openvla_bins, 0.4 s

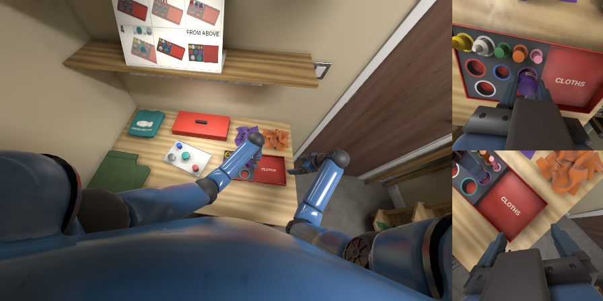R 368 79 798, -31 21 93, 68 -63 37, 94. L 137 67 877, 0 51 86, 99 11 -7, 39. Base. Camera 856, 0 -51 -86

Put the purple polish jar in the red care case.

128 128 128 128 128 128 255 128 130 131 128 128 128 95 128 128 128
